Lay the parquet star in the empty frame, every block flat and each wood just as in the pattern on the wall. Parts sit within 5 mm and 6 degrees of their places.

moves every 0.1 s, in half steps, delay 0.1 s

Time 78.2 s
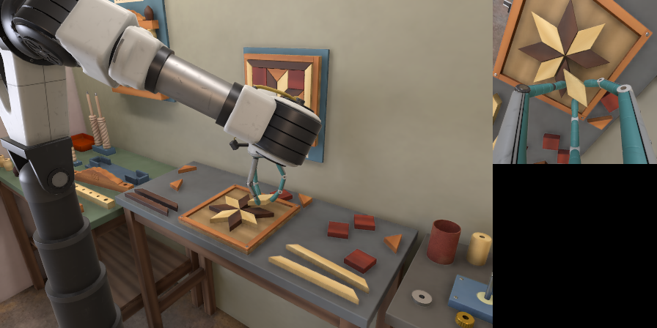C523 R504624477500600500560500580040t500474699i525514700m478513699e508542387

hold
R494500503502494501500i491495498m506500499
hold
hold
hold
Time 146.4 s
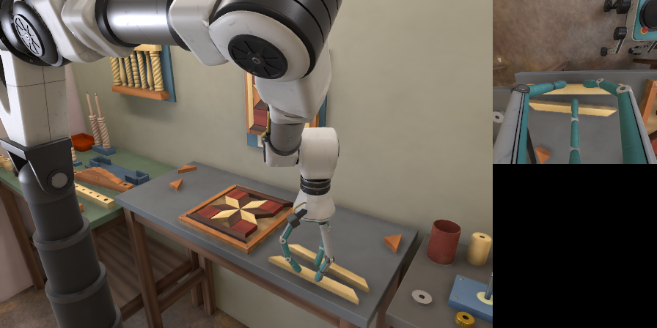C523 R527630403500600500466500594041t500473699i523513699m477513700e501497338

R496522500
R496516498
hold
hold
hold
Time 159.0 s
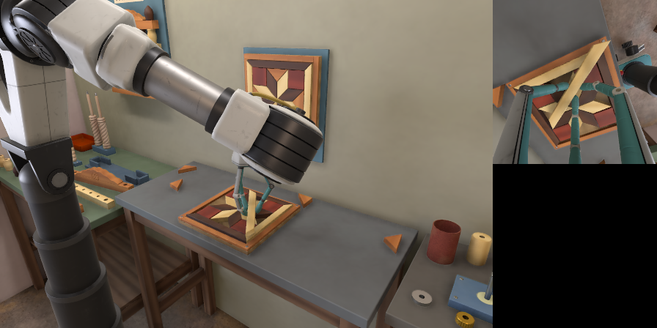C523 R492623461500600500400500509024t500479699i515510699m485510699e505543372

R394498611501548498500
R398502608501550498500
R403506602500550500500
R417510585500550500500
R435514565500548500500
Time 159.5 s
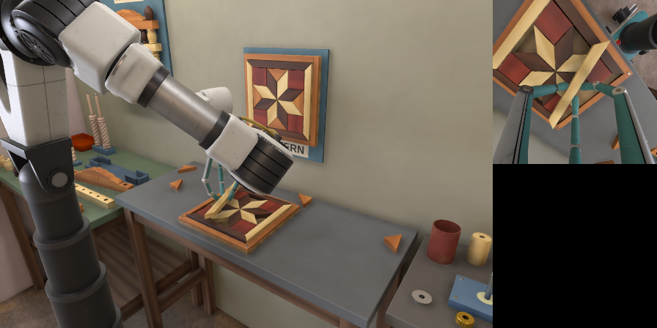C523 R473624483500600500409500540024t500479699i515510699m485510699e497559395

R456512542501540498500
R474508522503530499500
hold
R496500503
hold
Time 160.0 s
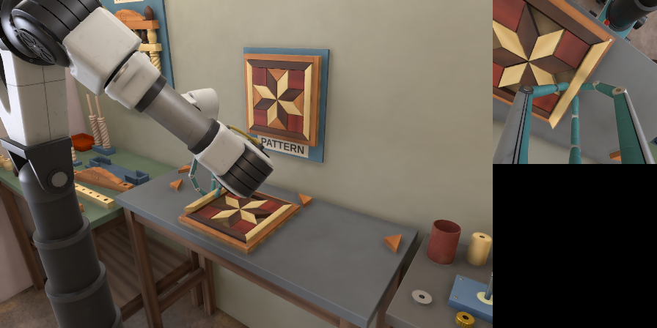C523 R464626491500600500422500562024t500479699i515510699m485510699e490566405

R497498501
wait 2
R498502499
R498508499
R499512497497498501500
R499512497
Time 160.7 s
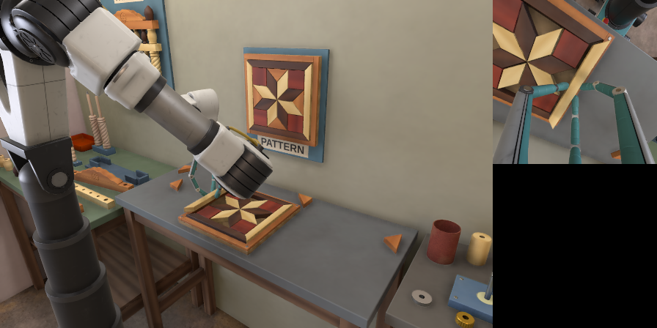C523 R464627492500600501422500563024t500479699i515510699m485510699e490566404

R499508497
R502504496500500500500
R503502495
R503500495
R502502496
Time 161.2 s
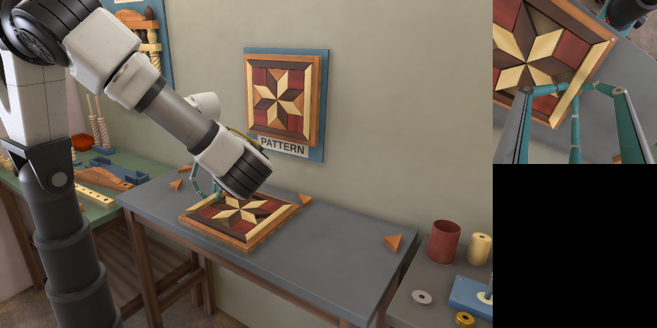C523 R465629491500600500422500562024t500479699i515510699m485510699e490566404

R499504497
R498506499
hold
R497502501
hold
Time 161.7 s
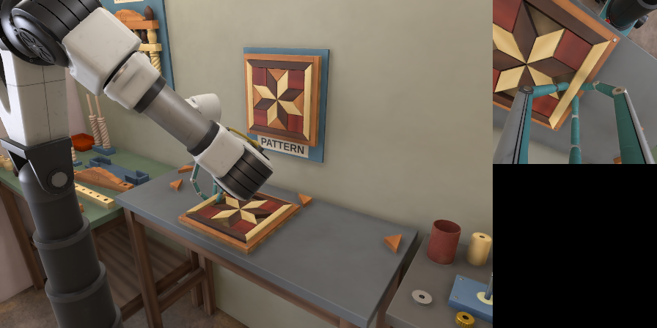C523 R465630491500600500422500562024t500479699i515510699m485510699e490566403

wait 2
R497500501t500505499i500496500m500496500
Rt500502500i500499500m500499500
R496500500t500499500i501500500m499500500
R496498500t500499500i501501500m499501500
R496494500t500498500i502501500m498501500
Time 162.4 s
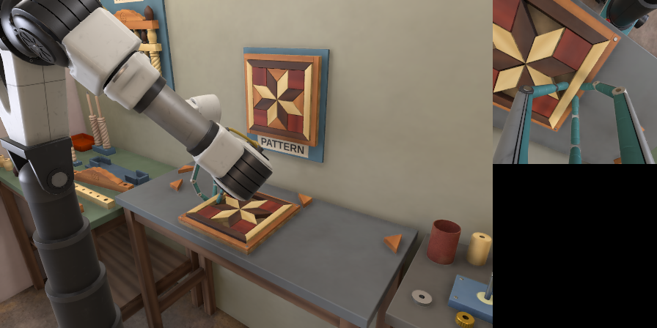C523 R465630491500600500422500562025t500478700i515510699m485510699e489567403

R497486501t500498500i503501500m497501500
R493474505500494500500t500495500i506503500m494503500
R486464513500488500500i507503500m494503500
R469462528500480500500
R453468545500476500500m497501501
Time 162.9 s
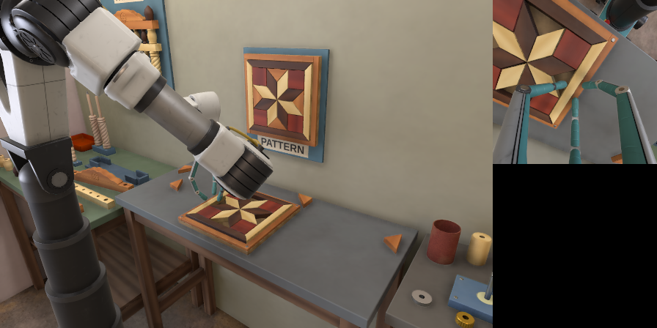C523 R465627491500600500420500561038t500473700i521513699m479513699e490566405

R433478564500472500500
R419488577500470500500
R410492585500468500500
R405496590501468498500
R404498591501468498500
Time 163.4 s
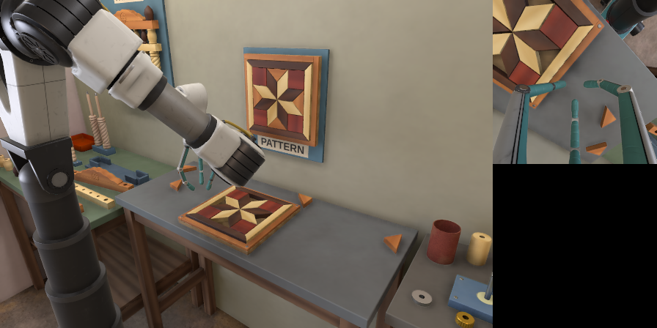C523 R453624503500600500411500545042t500472700i523514699m476514700e486566420

R404502591501468498500
R408508589500468500500
R413514584502468501500
R425520571502470501500
R441522554502470501500
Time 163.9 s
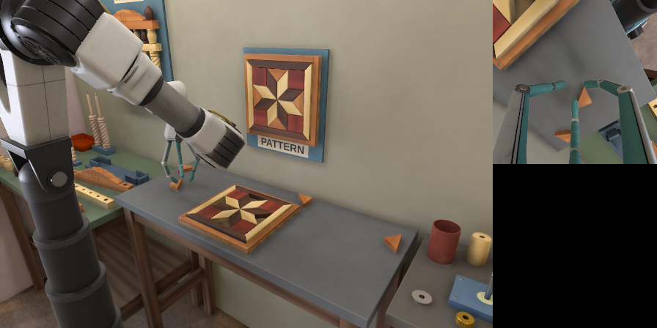C523 R436625521500600499403500525042t500472700i523514699m476514700e475565440

R461518533502476501500
R478512520502480501500
R489506508
hold
hold
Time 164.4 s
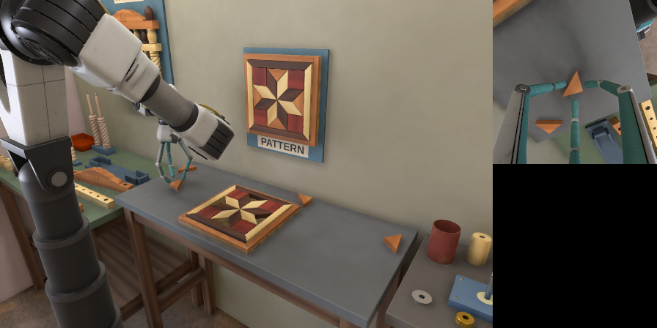C523 R428628528500600500400500510042t500472700i523514699m476514700e470563447

hold
hold
R498508499
R498516499
R498524499
R496526498
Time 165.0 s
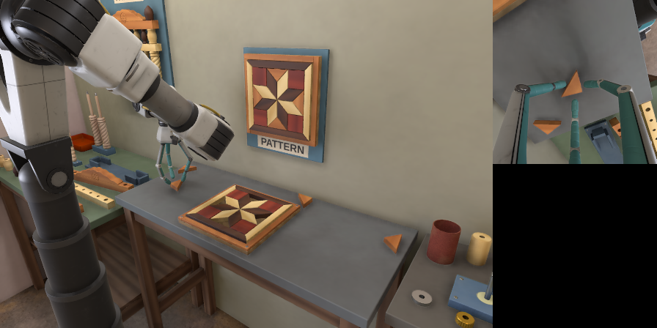C523 R428630528500600500400500509042t500472700i523514699m476514700e470564447

R496522500
R496516500
hold
R498504499
hold
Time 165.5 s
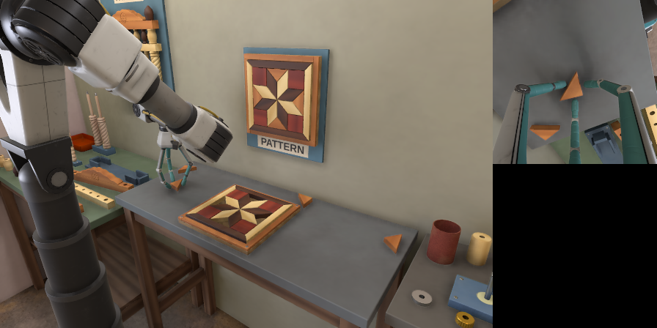C523 R428634528500600500400500509042t500472700i523514699m476514700e469565446

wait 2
R497498501t500503500i499499501m503498500
Rt500506500i497498501m505497500
hold
Rt500506500i495497500m505497500
Rt500502499i498499499m502499499
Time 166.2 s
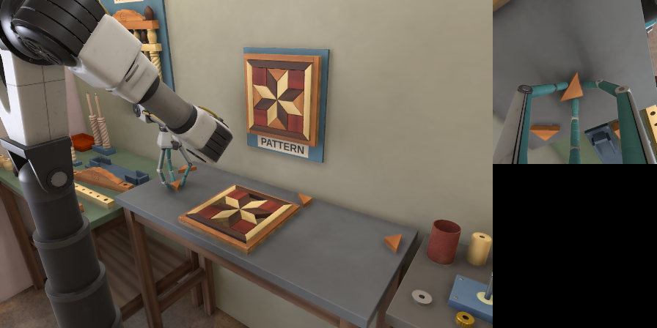C523 R428634528500600500400500509034t500477700i521513700m480512700e469565446

Rt500506498i493496498m507496498
Rt500504498i495496498m506496498
R498494499t500504499
R498486499499498497500
R505468496499492497500i495498499m504497499
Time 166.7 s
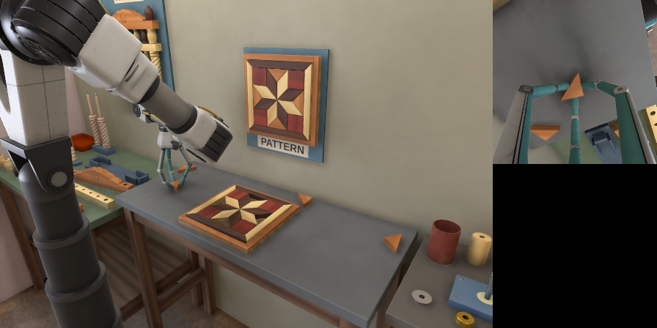C523 R428634528500600500400500509029t500480699i519511699m482511699e469565446

R515454490500484500500
R537444479500474500500
R560444465500468500500t500504499i495497498m505496498
R586454451500464500500
R606470439500460500500m506496498
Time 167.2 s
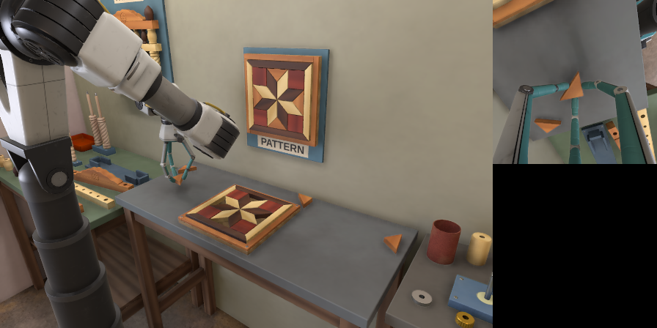C523 R432626526500600500400500498029t500480699i518511699m482511699e475561445

R619484433500460500500t500505499
R623490430498460499500i495496499
R625494429498460499500
R623496429498460499500
R625498429498460499500m506495498
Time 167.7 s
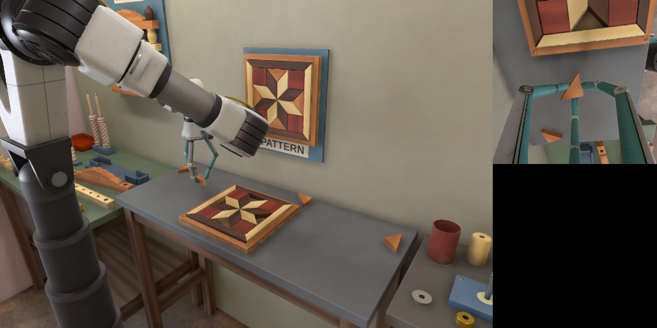C523 R454623513500600500404500472029t500480699i519511699m482511699e492555430

R625498429500460500500
R625498429500460500500
R623498429500460500500
R620502431500460500500
R613506434498460499500
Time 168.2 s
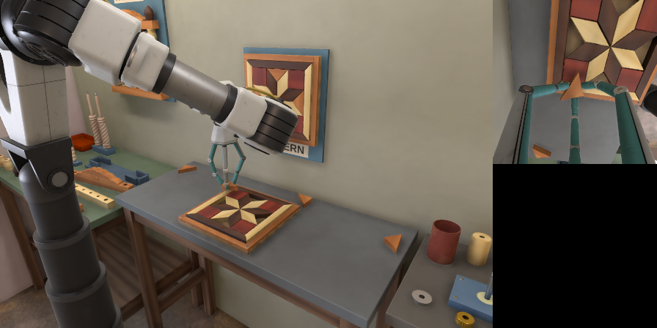C523 R479623500500600500415500447029t500480699i518511699m482510699e504547411

R596510445500460500500
R574512456500460500500
R548510471500468500500
R527508485501476498500
R510504494501486498500
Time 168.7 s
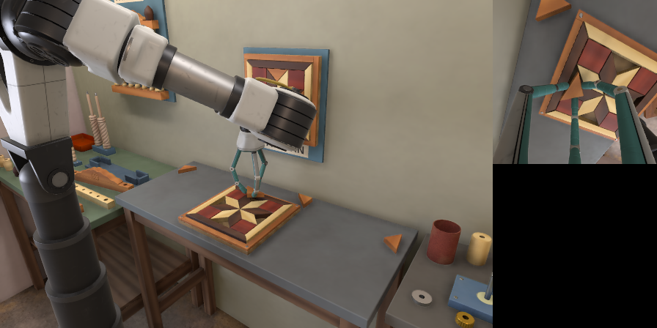C523 R497625489500600500432500427029t500480699i518511699m482510699e509540399

hold
hold
hold
hold
R497498501500494500500
R496500503500490500500
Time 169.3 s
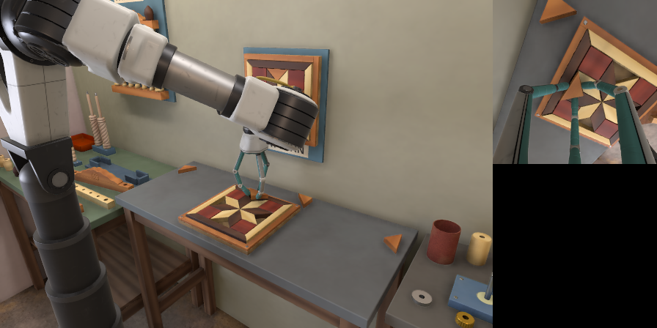C523 R499626488500600500436500423029t500480699i518511699m482510699e510540398

R496504503
R497506501
R497508501
R498508499
R497506501
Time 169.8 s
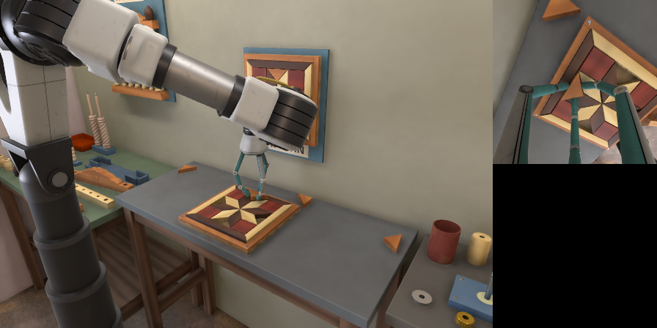C523 R499627489500600500440500420029t500480699i518511699m482510699e509540399

hold
hold
hold
R496500498t500504499i496497498m505496498
Rt500501500i499499500m502499500
Rt500499500i501500500m499500500
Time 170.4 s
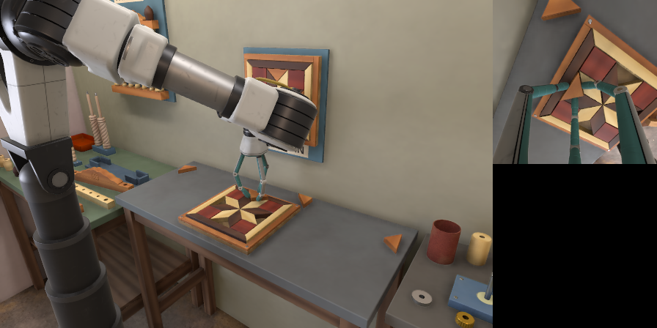C523 R499628489500600500440500420029t500480699i518511699m482510699e509540399

Rt500499500i501501500m499501500
R497494501t500498500i502501500m498501500
R497488501t500498500i502501500m498501500
R501478503501506498500t500497500i502501500m497501500
R507472504502514496500m498501500
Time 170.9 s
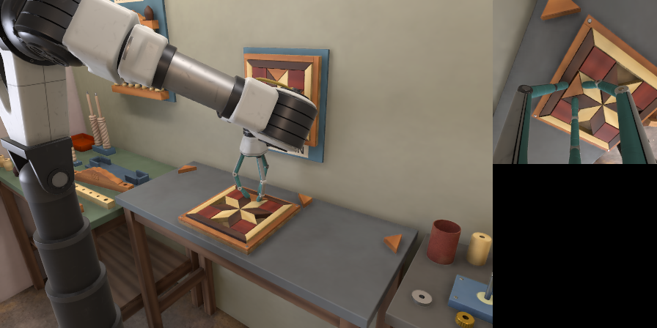C523 R499628489500600500440500420034t500477699i521512699m480512700e509540399

R520472509507526495500t500498500
R534478512511534492500
R548486517516538491500
R559492521520540488500
R566496525524540486500
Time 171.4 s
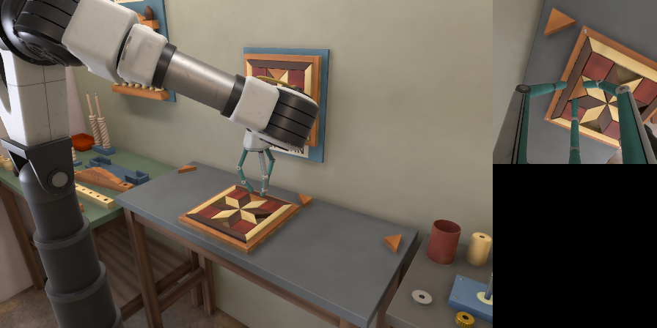C523 R504624491504600505428506431038t500474699i522513699m478513700e510539397

R570498527526542487500
R570502527527540488500
R571504528529540489500
R568510526528540490500
R564516524528540490500
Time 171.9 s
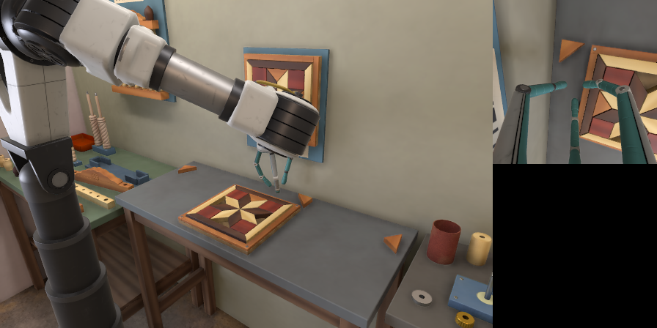C523 R518624497515597519414522455038t500474699i522513699m478513700e509541393

R553522520525540496500
R541522516523538499500
R526518512518530501500
R515512506512522502500
R504506502506514501500
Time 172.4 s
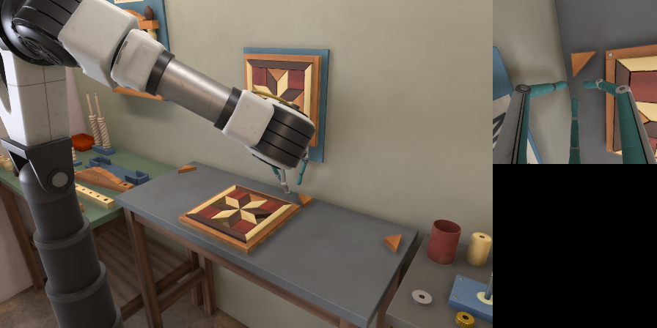C523 R529627501523593529406529482038t500474699i522513699m478513700e506545390

hold
hold
R497498501
hold
hold
hold
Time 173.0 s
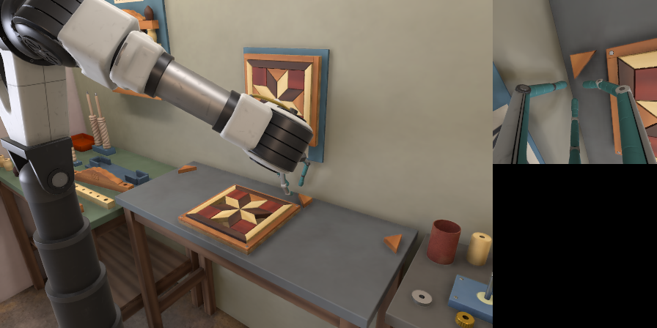C523 R530628502525592530405529489038t500474699i522513699m478513700e506547390

hold
R496502498t500505500i496497500m504498500
R496508498
R496518498t500505500i496498500m504498500
R498524499t500505500i496498500m504497500
R497524501t500505500i496498500m504497500
R498520499t500505500i496498500m504498500
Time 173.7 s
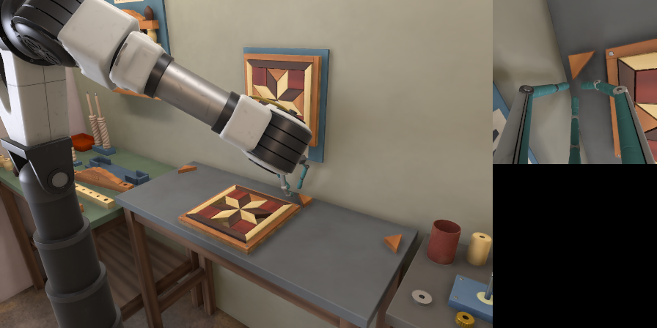C523 R530631502525592530405529489026t500481699i517510699m483510700e505548390

R503512495t500505500i496498500m505498500
R510506485t500505500i496498500m504498500
R519500474t500505500i496498500m504497500
R526498464t500505500i496498500m504497500
R529496459t500505500i496497500m504498500
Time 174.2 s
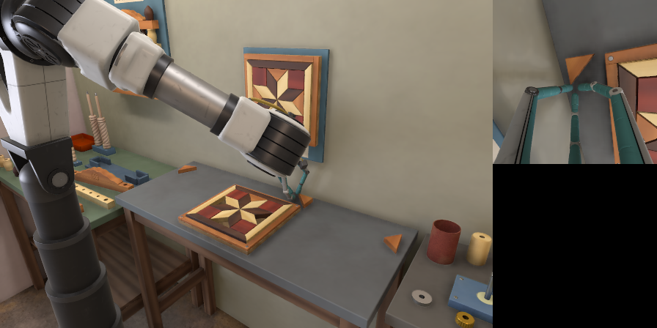C523 R532634500525592530405529489011t500489699i511507699m489506699e505548389

R531496456t500505500i496497500m505498500
R531498456t500505500i496497500m505498500
R533498456i496498500m504497500
R533498456t500501499i499499499m502498499
R533496456t500506498i493496497m507495497
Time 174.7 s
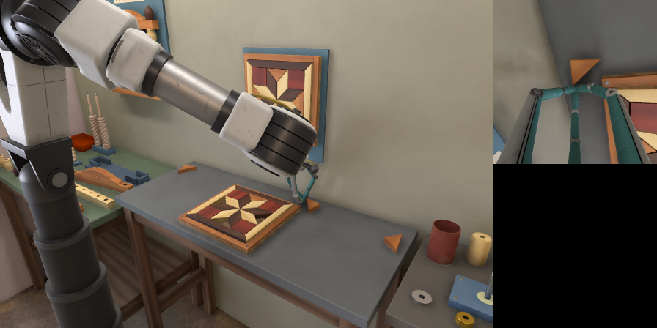C523 R538634492525592530405529489000t500495700i506504700m494504700e506545383

R527496463
R522494469
R511490483
R502484496
hold
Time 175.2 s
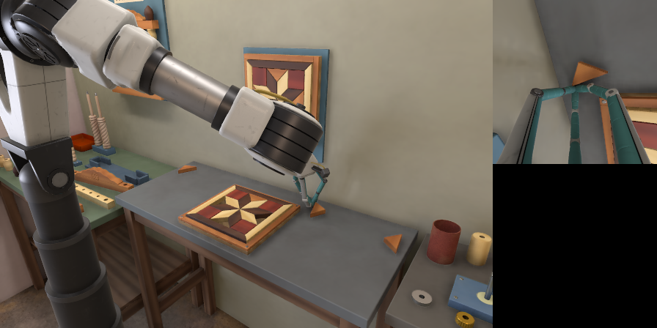C523 R543634485525592530405529489000t500496700i505503699m495503700e507541377

hold
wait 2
R496496500t500505498m506496497
hold
R496494500t500504498i495497498
R498488499t500498499i500500499m500500499
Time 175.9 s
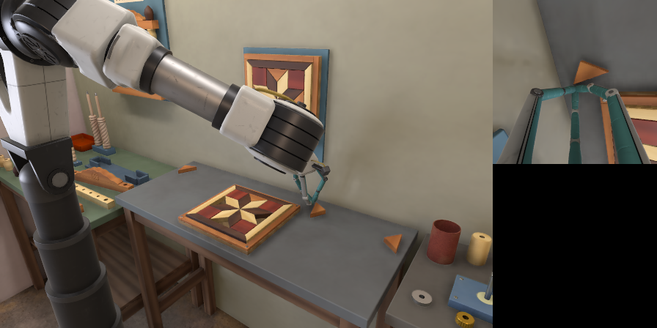C523 R543632486525592530405529489000t500496700i505503699m495504700e507541377

R498480499500498500500t500485500i511506500m488506500
R499470497496490500500t500478500i518510500m481511500
R499464493488484500500t500480501i517510501
R505468487480476503500t500491500m491505500
R509476480473472508500i503502500m497501500
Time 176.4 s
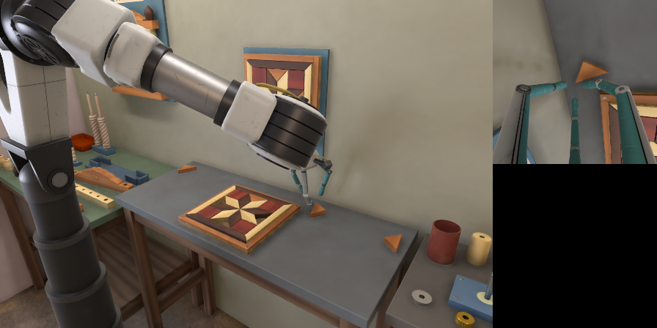C523 R544628485523593529406529483040t500473700i523513700m477514700e508539377

R512486474467470514500
R512492470465468518500
R510496469466468520500
R511498472468466521500
R509500475472466519500
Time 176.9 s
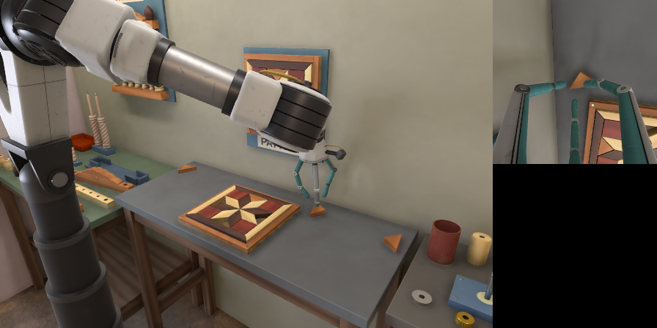C523 R545627479510599512409514460042t500472699i524514700m476514700e511535383

R506504481478468515500
R502506488485474510500
R499504493493480505500
hold
hold
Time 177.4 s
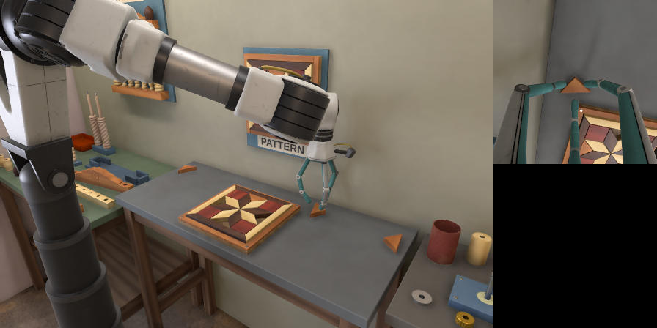C523 R546628475500600501418501443042t500472699i524514700m476514700e512534391

R498498499498498499500
hold
hold
hold
R496504500
R496514500
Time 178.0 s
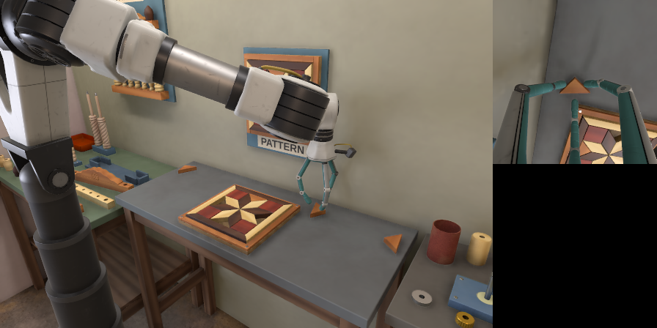C523 R546629475500600500419500442042t500472699i524514700m476514700e512534392

R496522500500502500500
R496526500
R496522500
R496516498
hold
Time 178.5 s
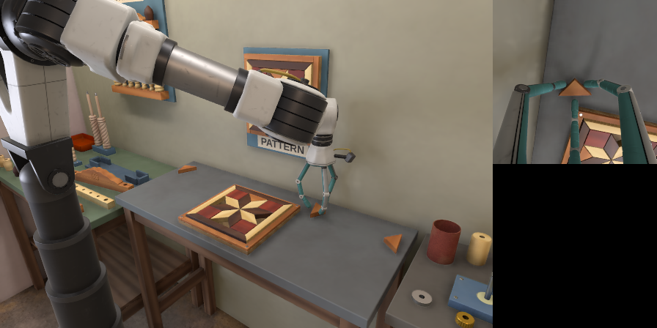C523 R546633475500600500418500442042t500472699i524514700m476514700e512535392

hold
hold
hold
Rt500503500i498498500m503499500
Rt500505500i496497500m504498500
Rt500505500i496497500m504498500
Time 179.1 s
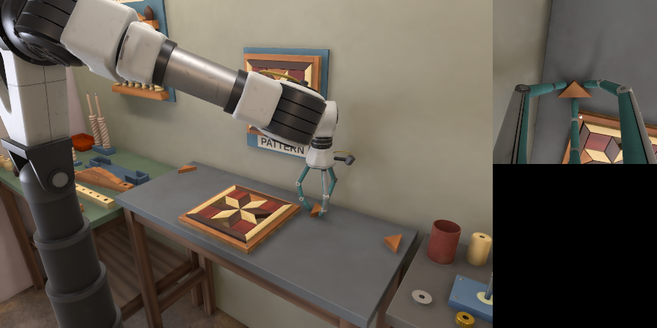C523 R546634475500600500418500442040t500474699i523513700m477513700e511536393

Rt500505500i496498500m504497500
Rt500501500i499500500m501500500
Rt500505498i494497498m506496498
Ri493496498m507496498
R498492499t500505499i493496498
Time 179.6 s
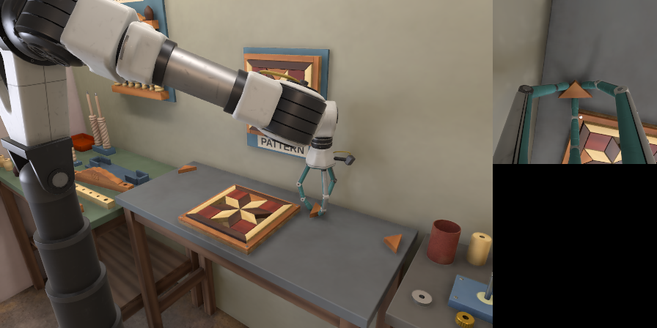C523 R546634475500600500418500442029t500480699i519511699m481511699e511536393

R496484500m507496498
R490468501500502500500
R477452504500504500500
R451442507500508500500
R421442511500510500500
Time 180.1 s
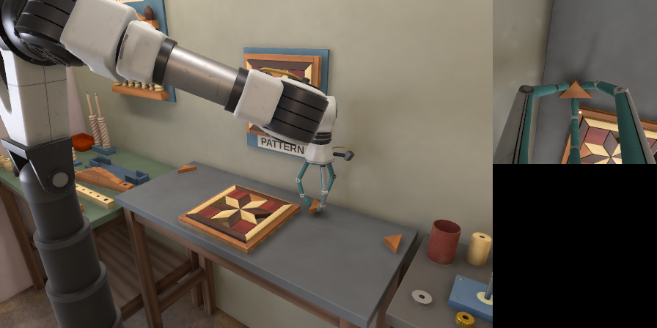C523 R545629475500600500418500443028t500480699i518510699m482511699e512535392

R389454515500510500500
R367468518500510500500
R350482520500512500500e496510495
R344490522500512500500
R342494523499512502500
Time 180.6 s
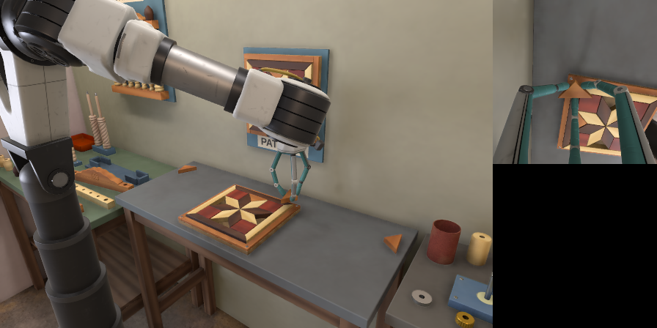C523 R523623478501600500414501449028t500480699i518510699m482511699e512534388

R340496522499512502500
R340498522499512502500
R342498523500512500500
R346502523500512500500
R354506521501512503500
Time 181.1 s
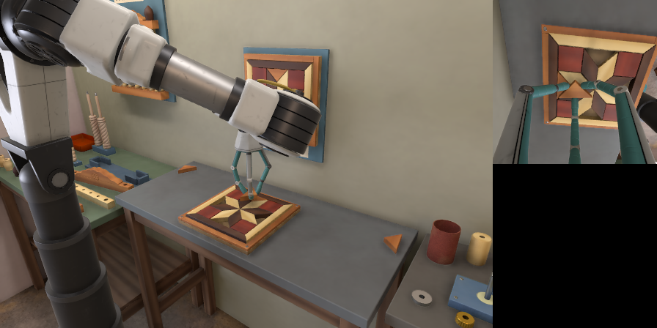C523 R493622483501600500410501456028t500480699i518510699m482511699e509540393

R377512517501510503500
R405512512499510502500
R435512506500508500500
R463508505500508500500
R483504502
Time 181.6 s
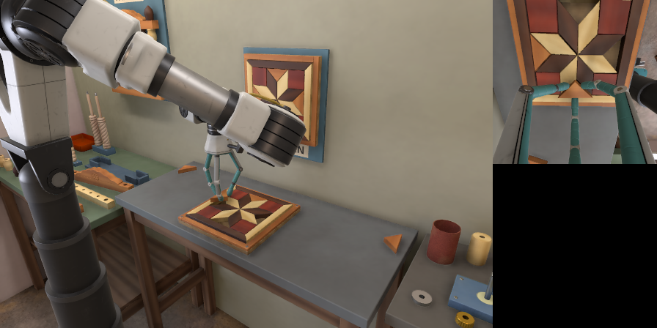C523 R473625486500600500407500463028t500480699i518510699m482511699e505548400

hold
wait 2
R498500499
R499502497
R499504497
R496506498
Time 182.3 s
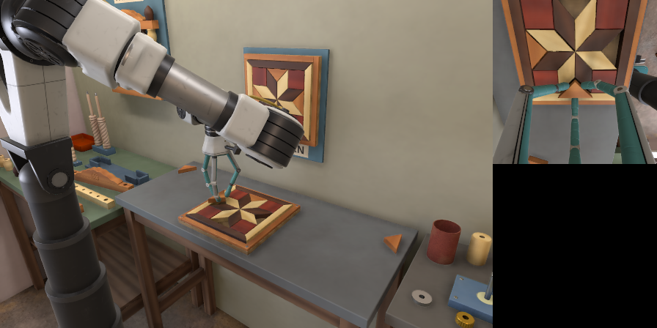C523 R471626486500600500407500464028t500480699i518510699m482511699e504549401

R496508498
R496510500i494498499
R497508501
hold
hold
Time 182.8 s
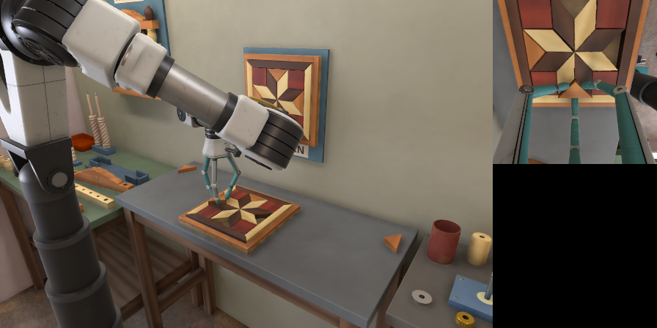C523 R471627486500600500407500464028t500480699i518511699m482511699e504550400

hold
hold
Rt500502499i497499499m503498499
R496500498t500499500i500499500m500500501
Ri501500500m499501500
Rt500498500i502501500m499501500
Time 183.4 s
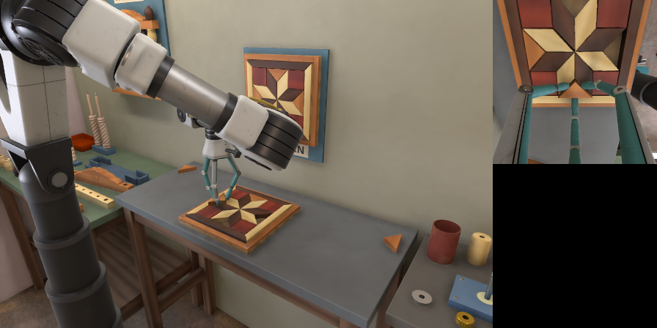C523 R471628486500600500407500464030t500479699i519511699m481511700e504550400

R497494501t500498500i502502500m498501499
R497488501t500497500i502502500m498501500
R493478508501496498500t500495500i504502500m496502500
R488472518500492500500
R476472544500486500500t500497500
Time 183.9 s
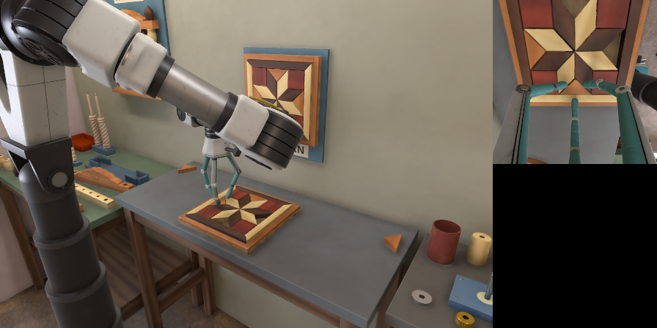C523 R471626486500600500407500463039t500474699i523513700m477513699e504550401

R464478569500482500500
R449486597500478500500
R436492618500476500500
R429496630500476500500
R425496637501476498500
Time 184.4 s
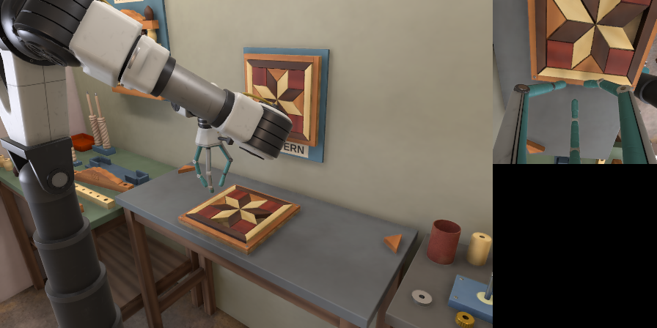C523 R463623502500600500412500452042t500473699i524514700m476514699e501551415

R426496640501476498500
R426496640501476498500
R426498640501476498500
R426496640503476499500
R424498639503476499500
